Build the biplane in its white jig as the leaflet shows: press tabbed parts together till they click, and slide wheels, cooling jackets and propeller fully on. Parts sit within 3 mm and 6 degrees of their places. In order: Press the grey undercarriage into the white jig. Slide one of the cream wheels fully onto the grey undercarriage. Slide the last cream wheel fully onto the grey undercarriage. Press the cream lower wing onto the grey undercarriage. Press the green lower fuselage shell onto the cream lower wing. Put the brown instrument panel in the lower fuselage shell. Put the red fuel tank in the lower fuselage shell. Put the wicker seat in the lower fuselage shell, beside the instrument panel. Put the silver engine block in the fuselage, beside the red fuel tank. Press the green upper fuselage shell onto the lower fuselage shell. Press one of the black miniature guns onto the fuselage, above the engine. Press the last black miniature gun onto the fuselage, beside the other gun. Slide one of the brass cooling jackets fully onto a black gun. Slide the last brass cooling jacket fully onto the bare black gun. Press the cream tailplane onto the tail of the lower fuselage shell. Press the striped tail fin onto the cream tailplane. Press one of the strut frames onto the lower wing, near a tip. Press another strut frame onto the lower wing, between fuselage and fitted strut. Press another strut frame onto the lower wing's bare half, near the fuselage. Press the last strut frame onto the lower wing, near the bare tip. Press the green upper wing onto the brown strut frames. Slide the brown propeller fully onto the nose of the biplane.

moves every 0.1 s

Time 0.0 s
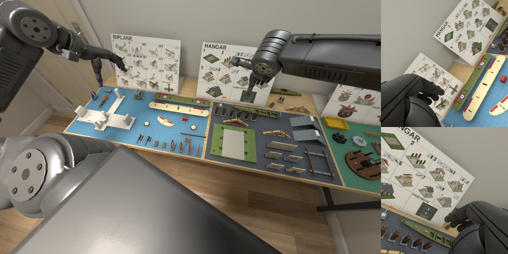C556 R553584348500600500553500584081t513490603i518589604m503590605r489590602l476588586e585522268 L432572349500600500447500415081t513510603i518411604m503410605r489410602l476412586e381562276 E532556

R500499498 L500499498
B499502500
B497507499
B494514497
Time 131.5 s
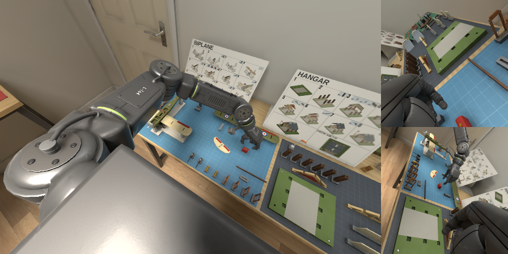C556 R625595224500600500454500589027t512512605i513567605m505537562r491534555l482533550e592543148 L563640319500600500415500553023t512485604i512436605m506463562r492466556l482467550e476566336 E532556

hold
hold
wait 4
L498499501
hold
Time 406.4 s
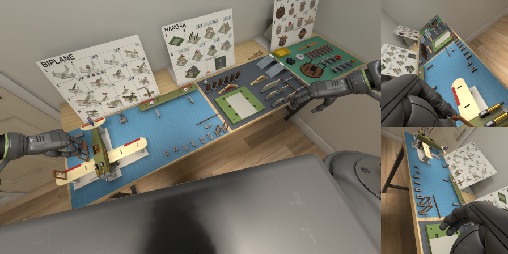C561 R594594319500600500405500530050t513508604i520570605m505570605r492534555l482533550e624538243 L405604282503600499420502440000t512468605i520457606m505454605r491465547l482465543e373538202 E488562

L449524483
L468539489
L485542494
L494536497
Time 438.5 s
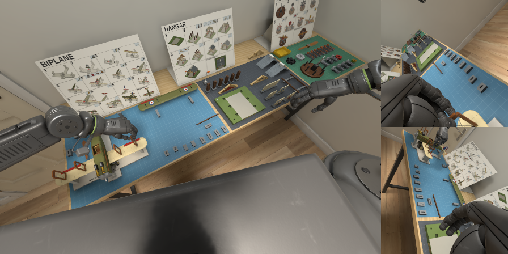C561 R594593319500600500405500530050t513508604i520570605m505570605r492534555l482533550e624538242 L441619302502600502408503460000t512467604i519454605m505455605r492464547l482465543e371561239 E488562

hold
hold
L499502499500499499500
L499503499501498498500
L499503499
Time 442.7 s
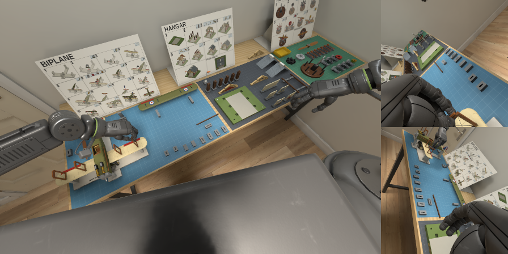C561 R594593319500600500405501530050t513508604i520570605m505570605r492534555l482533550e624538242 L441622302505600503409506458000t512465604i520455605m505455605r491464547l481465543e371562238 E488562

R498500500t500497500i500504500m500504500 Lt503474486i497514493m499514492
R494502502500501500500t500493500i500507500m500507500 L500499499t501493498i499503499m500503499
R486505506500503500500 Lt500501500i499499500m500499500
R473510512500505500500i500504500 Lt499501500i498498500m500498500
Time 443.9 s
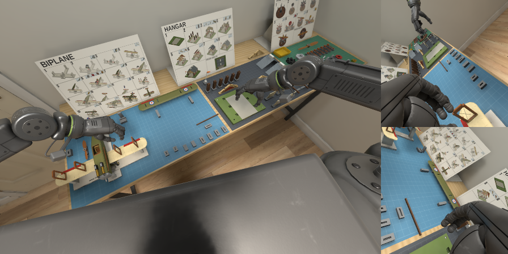C561 R551610339501600498416502553064t513501604i520578605m505577605r492534555l482533550e621549273 L430610297503600503411504454014t512474604i520447605m505448605r492466552l482467548e369554228 E488562

R425525534502513501500 L435480467499491501500
R425525534502513501500 L433480466499491501500r500500502l500500501
R426525535502513501500e452534562 L433481466498491501500r500500502
R426526535502514501500 L433480466498491501500
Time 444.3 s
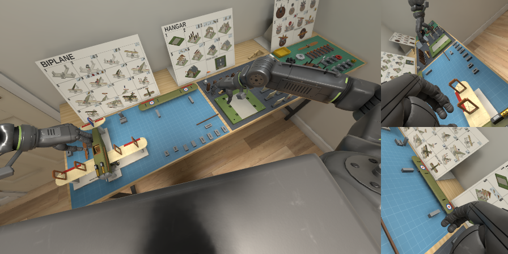C561 R528618351500600498424501565064t513501604i520578605m505577605r492534555l482533550e610560294 L409604287502600502416503445014t512474604i520447605m505447605r492466554l482467550e371544207 E488562

R426525535502514500500 L433480467498491501500r500500502
R427526535502513500500 L433480466499491501500r500500501
R427525534502513500500 L435481467499491501500
R427525534502513500500 L441483469499492502500
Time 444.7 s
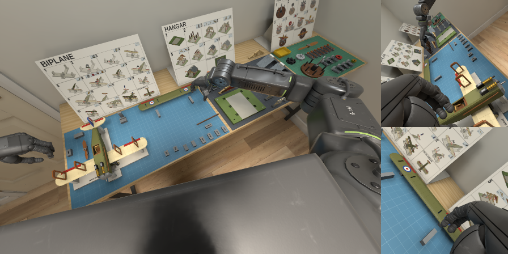C561 R505626362500600499434501575064t513501604i520578605m505577605r492534555l482533550e590571310 L388598276501600501422502437014t512474604i520447605m505447605r492466555l482467550e377538193 E488562

R427526534502514500500 L449485474499493502500e510497481
R427526534501514500500 L462489481499495501500
R430525533501513501500 L475492487499496501500
R436523530502512501500 L487496492
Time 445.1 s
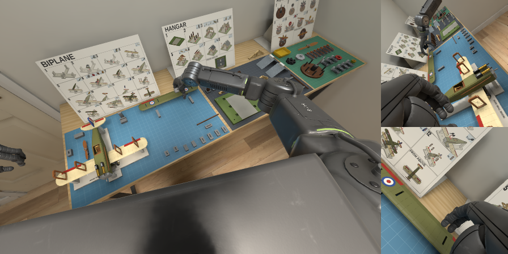C561 R485634372500600498444501583064t513501604i520578605m505577605r492534555l482533550e564579318 L376595271501600500426501433014t512474604i520447605m505447605r492466555l482467550e380537188 E488562

R446519525502510500500
R460514518502507500500
R474508512502505500500
R487504507
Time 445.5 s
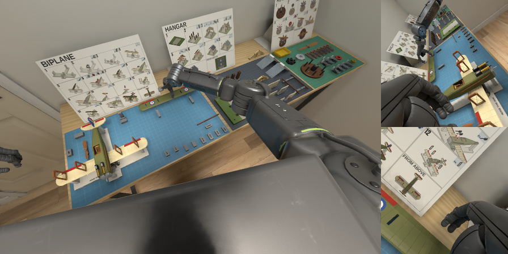C561 R469640379500600499452501588064t513501604i520578605m505577605r492534555l482533550e544581318 L375594270500600500426500432014t512474604i520447605m505447605r492466555l482467550e380537187 E488562

hold
hold
hold
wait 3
L502499499
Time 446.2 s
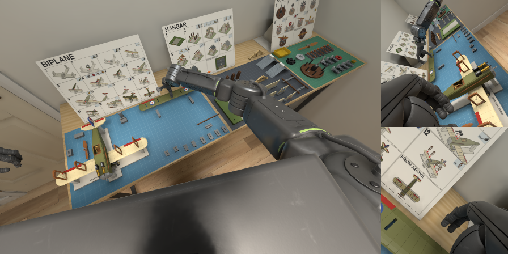C561 R468640380500600500453499588064t513501604i520578605m505577605r492534555l482533550e541581318 L375594270500600500426500432014t512474604i520447605m505447605r492466555l482467550e380537188 E488562

R501499499
L502499500
L502499500
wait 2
R501501499
R501503499
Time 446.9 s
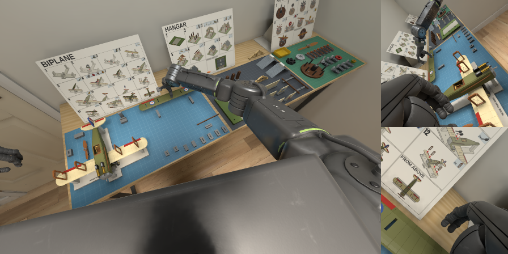C561 R468640380500600500453499588064t513501604i520578605m505577605r492534555l482533550e541581318 L375594270500600500426500432014t512474604i520447605m505447605r492466555l482467550e380537188 E488562

R501504499500501500500
R501505499
R502507500499501500500
R502510500
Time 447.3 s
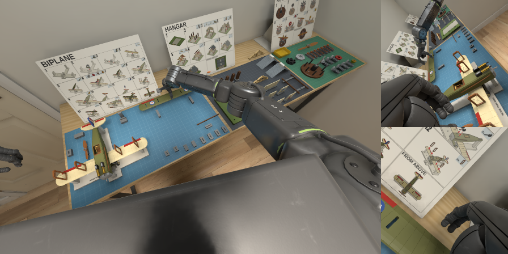C561 R468643380500600500454500589064t513501604i520578605m505577605r492534555l482533550e540582317 L375594270500600500426500432014t512474604i520447605m505447605r492466555l482467550e380537188 E488562

R502515499
R501518499
R501518499e491504497
R501515499e491502498
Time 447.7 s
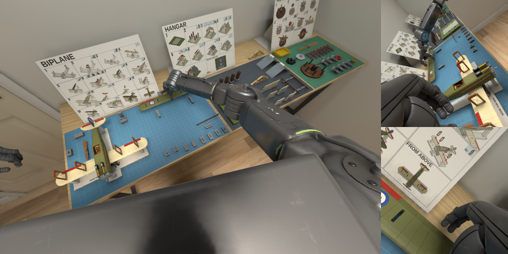C561 R468648380500600499454501589064t513501604i520578605m505577605r492534555l482533550e537583316 L375594270500600500426500432014t512474604i520447605m505447605r492466555l482467550e380537188 E488562

R502509499
hold
hold
R501500499
hold
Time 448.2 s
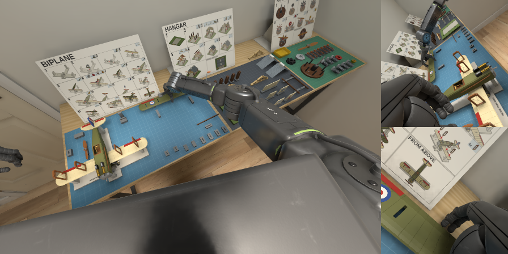C561 R468650380500600499454500589064t513501604i520578605m505577605r492534555l482533550e537583316 L375594270500600500426500432014t512474604i520447605m505447605r492466555l482467550e380537188 E488562

L501499499
Rt500507500i500496500m500495500
hold
Rt500506500i500496500m500495500
Rt500506500i500495500m500495500
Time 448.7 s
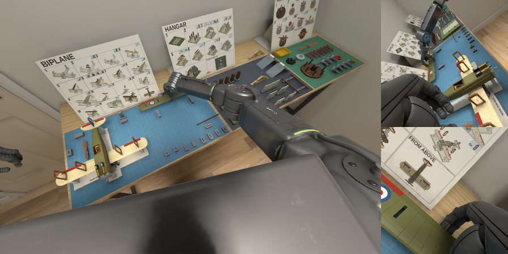C561 R468650380500600499454500589053t513507604i520573605m505573605r492534555l482533550e537584316 L375594270500600500426500432014t512474604i520447605m505447605r492466555l482467550e380537188 E488562

Rm500495500
Rt500500501i500495500m500501500
Rt500504500i500499500m500499500
Rt500510500i500498500m500497500r500500498l500500499
Rt501515499i500496500m500494500l501500498
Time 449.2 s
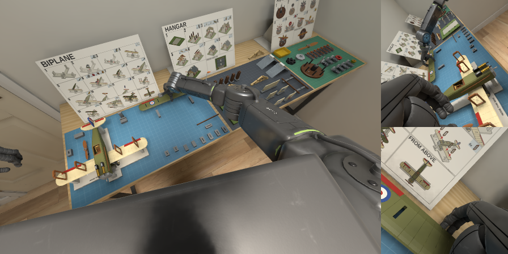C561 R468650380500600499454500589051t512508605i520571605m505572605r492534555l482533550e537584316 L375594270500600500426500432014t512474604i520447605m505447605r492466555l482467550e380537188 E488562

Rt501513499i500495500m500494499r500500497
Ri500494500m500493499l501500498
Ri499493500r500500498l500500498
R501496499r500500498l500500498
R501493499
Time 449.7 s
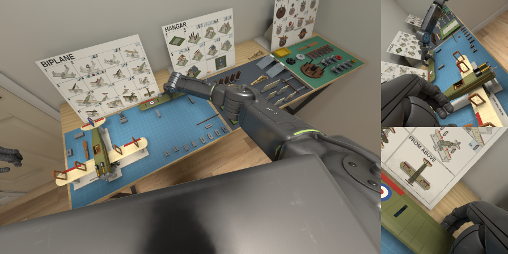C561 R468650380500600499454500589049t513510605i520571606m505571605r492534552l482533547e537584316 L375594270500600500426500432014t512474604i520447605m505447605r492466555l482467550e380537188 E488562

R501486499r500500498l500500498
R502479499
R502470499i500494500r499500498l500501498
R502463499
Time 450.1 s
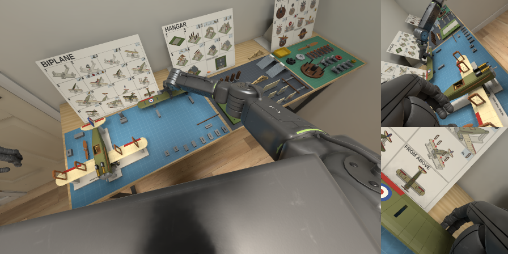C561 R468645380500600500454500589049t513510605i520571606m505571605r492534549l482533544e539582317 L375594270500600500426500432014t512474604i520447605m505447605r492466555l482467550e380537187 E488562

R501454500500500500500
R501448500r500501499l500501499
R501445499
R501445499e509475510
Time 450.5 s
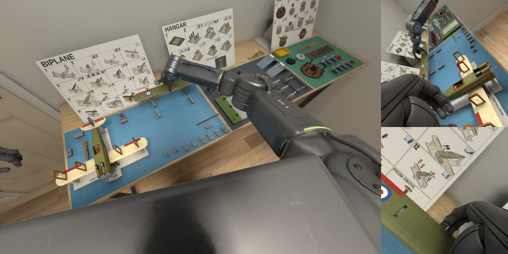C561 R468629380500600500454500589049t513510605i520571606m505571605r492534548l482535543e544576320 L375594270500600500426500432014t512474604i520447605m505447605r492466555l482467550e380537187 E488562

R501452499
R501463499r500501499
R501476499
hold
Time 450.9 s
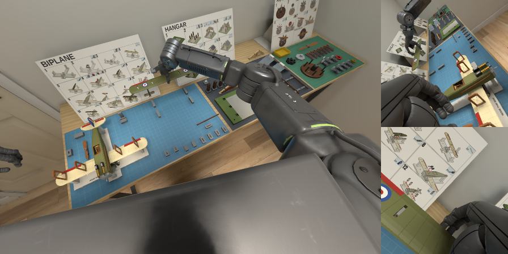C561 R468616380500600500454500589049t513510605i520571606m505571605r492535547l482535543e545570322 L375594270500600500426500432014t512474604i520447605m505447605r492466555l482467550e380537188 E488562

hold
hold
hold
hold
R501487499
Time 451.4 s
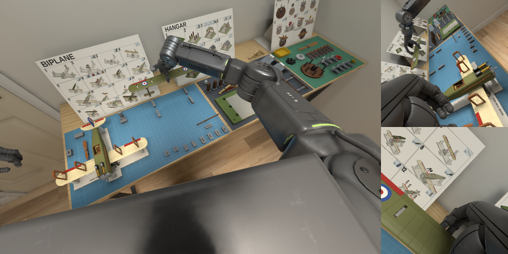C561 R468615380500600499454500589049t513510605i520571606m505571605r492535547l482535543e546570323 L375594270500600500426500432014t512474604i520447605m505447605r492466555l482467550e380537187 E488562

R501477499
R501477499
hold
hold
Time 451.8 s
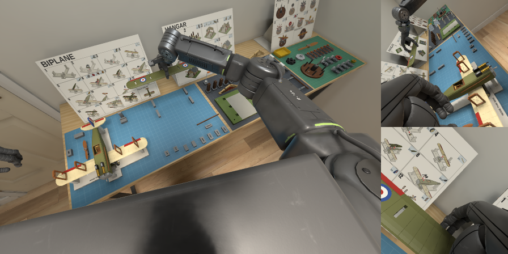C561 R468609380500600500454500589049t513510605i520571606m505571605r492535547l482535543e546567323 L375594270500600500426500432014t512474604i520447605m505447605r492466555l482467550e380537188 E488562

hold
hold
hold
B499504503
B496511508
